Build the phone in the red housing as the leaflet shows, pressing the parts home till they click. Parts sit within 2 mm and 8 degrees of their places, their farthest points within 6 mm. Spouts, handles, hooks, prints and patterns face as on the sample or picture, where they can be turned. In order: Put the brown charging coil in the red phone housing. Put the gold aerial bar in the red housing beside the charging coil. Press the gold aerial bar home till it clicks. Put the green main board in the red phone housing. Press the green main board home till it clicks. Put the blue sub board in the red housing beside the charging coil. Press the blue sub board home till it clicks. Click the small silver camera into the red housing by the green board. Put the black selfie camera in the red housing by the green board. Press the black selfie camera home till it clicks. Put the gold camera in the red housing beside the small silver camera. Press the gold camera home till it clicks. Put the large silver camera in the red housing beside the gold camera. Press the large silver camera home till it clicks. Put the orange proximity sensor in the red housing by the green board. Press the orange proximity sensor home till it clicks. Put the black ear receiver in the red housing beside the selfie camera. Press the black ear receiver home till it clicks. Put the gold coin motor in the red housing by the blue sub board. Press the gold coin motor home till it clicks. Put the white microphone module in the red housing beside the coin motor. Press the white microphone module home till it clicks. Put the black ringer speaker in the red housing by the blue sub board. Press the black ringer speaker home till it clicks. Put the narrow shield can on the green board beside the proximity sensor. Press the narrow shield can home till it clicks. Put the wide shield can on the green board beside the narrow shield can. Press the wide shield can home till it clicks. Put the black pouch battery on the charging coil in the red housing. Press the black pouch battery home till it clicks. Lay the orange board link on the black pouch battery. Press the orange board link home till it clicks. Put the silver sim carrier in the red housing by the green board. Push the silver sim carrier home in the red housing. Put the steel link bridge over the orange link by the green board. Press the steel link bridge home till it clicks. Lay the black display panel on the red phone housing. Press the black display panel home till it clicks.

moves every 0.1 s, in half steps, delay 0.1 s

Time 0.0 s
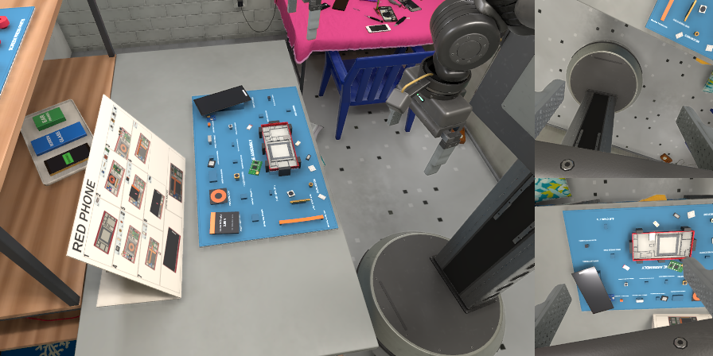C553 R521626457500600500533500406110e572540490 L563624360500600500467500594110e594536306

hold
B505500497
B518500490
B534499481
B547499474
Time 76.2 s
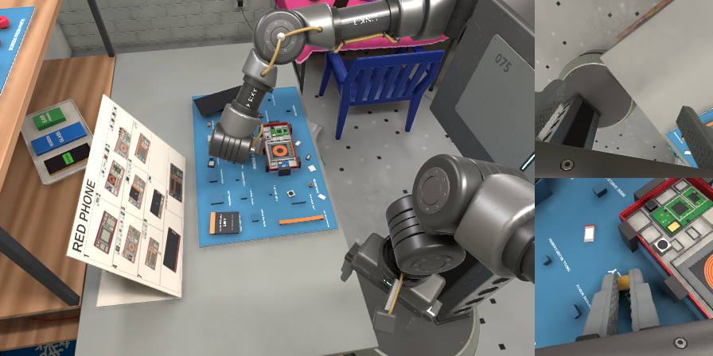C553 R490705434520574564596500471012e506608416 L545651301500600500424500565110e566553250

R500498502484500504500
R498496502475500507500
R496496500467500510500
R496496500457502513500
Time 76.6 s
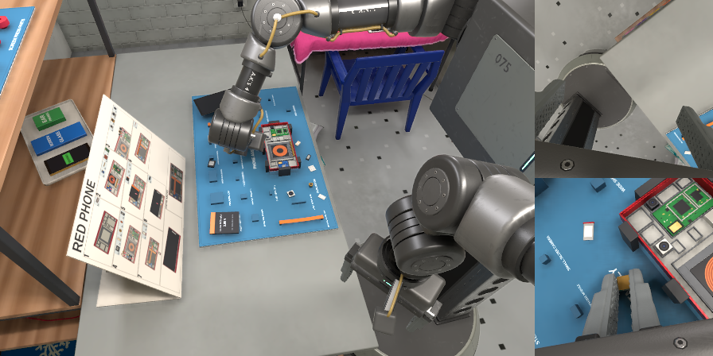C553 R490704434516583553596500471012e505601428 L545651301500600500424500565110e566553250

R498496500451502516500e513466651
R496496500446500516500e530490676
R496498500442500519500e548510686
R494500501438500519500
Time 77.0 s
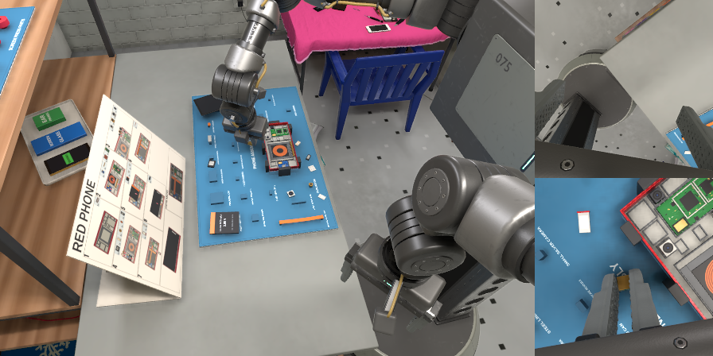C553 R489704434507598521596500471012e510598460 L545651301500600500424500565110e566553250

R494500501438500519500
R494500499438500519500
R494502497438500519500
R494504497440500519500
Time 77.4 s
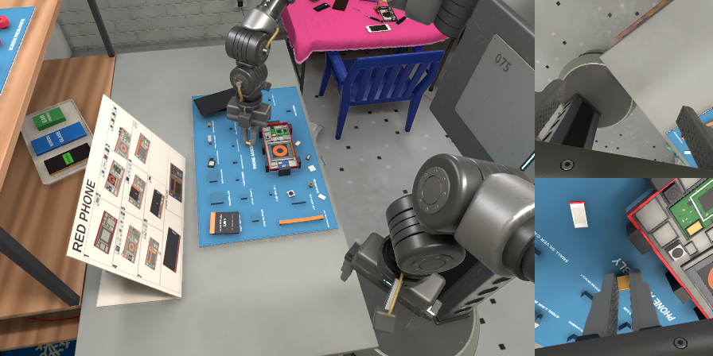C553 R488704434494598480595500470012e524602487 L545650301500600500424500565110e566553250

R496506498446500516500
R496506498451500516500
R496506496459500513500
R498504496469500510500
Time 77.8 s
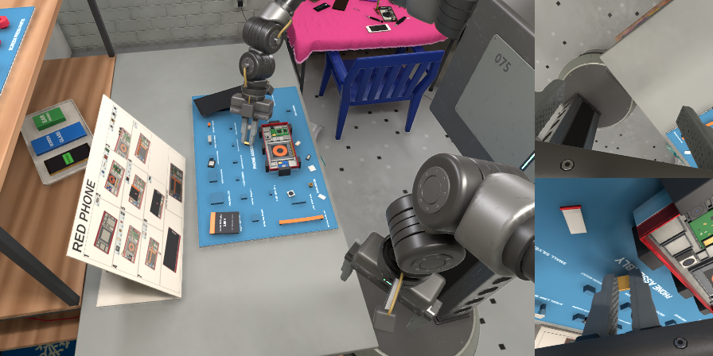C553 R486704433484585450595500470012e537608500 L545650301500600500424500565110e566553250

R500504498477500507500
hold
R502502500494500503510
R500500500500500502509
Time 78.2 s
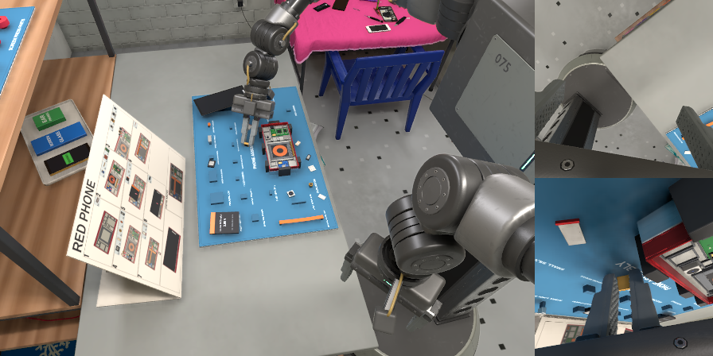C553 R486705433482579441595500470016e540611503 L545650301500600500424500565110e566553250

hold
hold
hold
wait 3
R500498500508500497503
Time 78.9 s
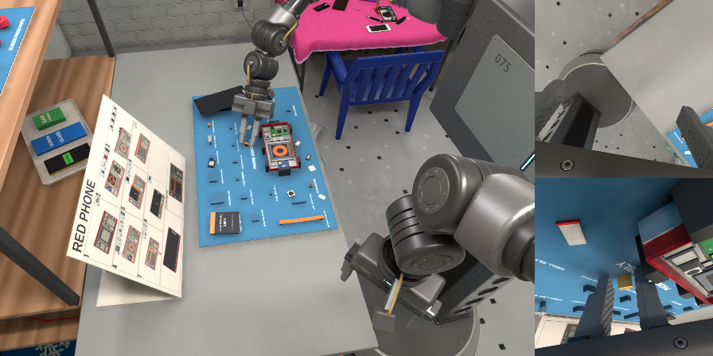C553 R486705433481579442595500470021e540611503 L545651301500600500424500565110e566553250

R500496500515500494500
R500494498529500491500
R502494500539500486500
R502492498550500482500
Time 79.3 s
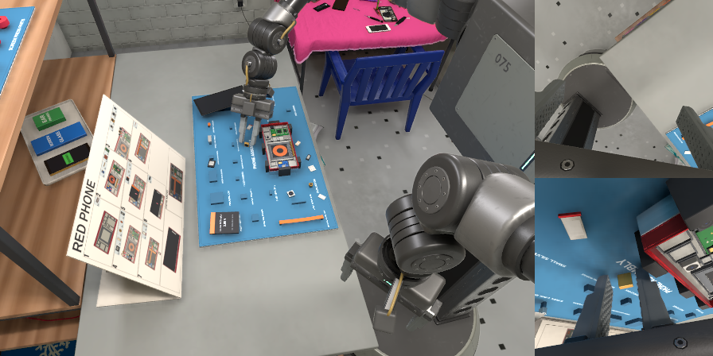C553 R486704433485586452595500470024e535608499 L545650301500600500424500565110e566553250

R502494500556500481500
R500494500562500479500e405462388
R500492500568500478500
R498492500570500478500
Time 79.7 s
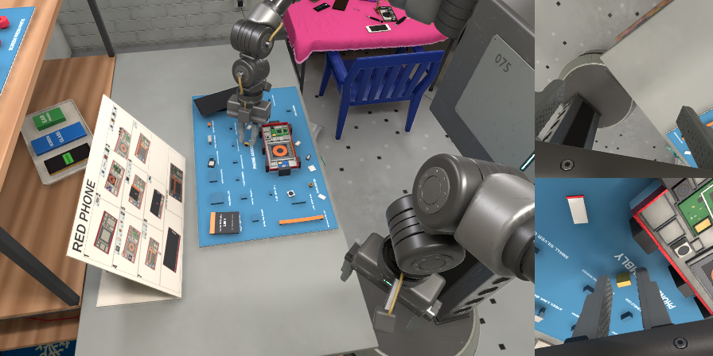C553 R487704433495598481595499470024e524603487 L545651301500600500424500565110e566553250

R500494498570500478500
R500496498568500478500e432502313
R502496498564500479500e452504306
R502498498558502481500
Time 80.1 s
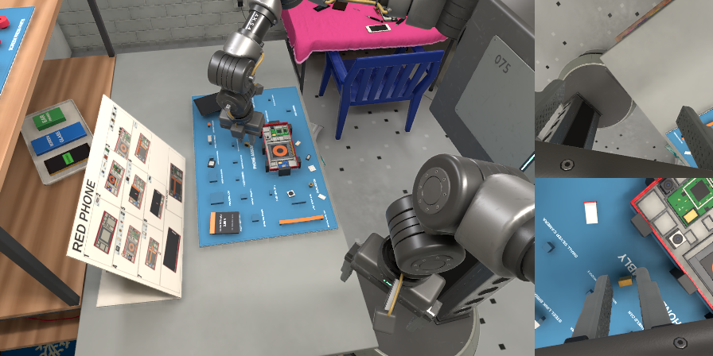C553 R486702433511595531595499469024e506600446 L545650301500600500424500565110e566553250

R500498496551502484500e489530332
R500500496537500490500
R500500498527498493500
R502508500516500496500
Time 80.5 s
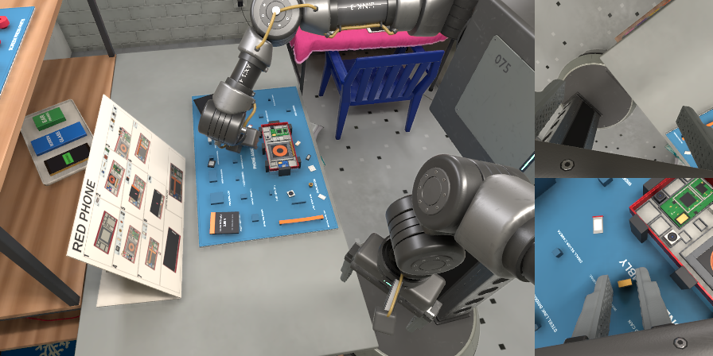C553 R486702433519581556595500469024e505604424 L545650301500600500424500565110e566553250

R502512500
R500514500
R500514500
hold
